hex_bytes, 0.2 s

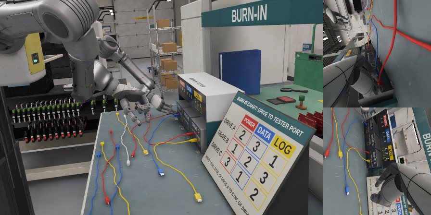R -90 315 943, 41 82 -40, 70 0 72, 11, tips 15 31 134, 16 70 135, 7 47 80, -11 43 71. L 35 477 1530, 87 48 5, -9 6 99, 5, tips 16 -34 134, 18 -63 136, 7 -48 68, -11 -46 60. Base. Camera 523, -2 28 96, 100 7 0

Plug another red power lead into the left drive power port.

800800800800800800E42800800800800800800800800800800800800800800800800800800E137FD7F78007F27CA7FC80080C85B7FF81C85F800800800
